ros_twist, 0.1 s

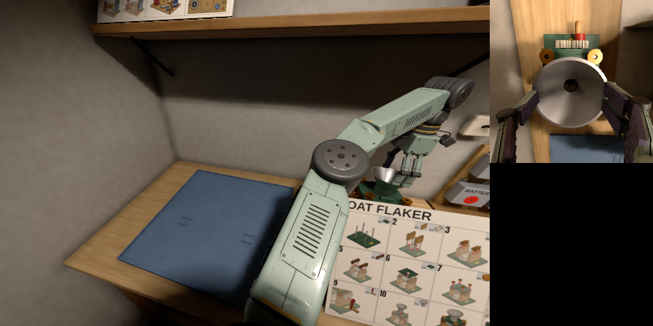R 675 -478 225, 0 -1 -100, -97 25 0, 90. Base. Camera 244 2 549, 83 1 -56, 1 -100 0

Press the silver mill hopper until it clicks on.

twist: {linear: {x: 0.000, y: 0.005, z: 0.019}, angular: {x: 0.00, y: 0.00, z: 0.00}}
gripper: {position: 0.090}
cmd_vel: {linear: {x: 0.000, y: 0.000}, angular: {z: 0.00}}
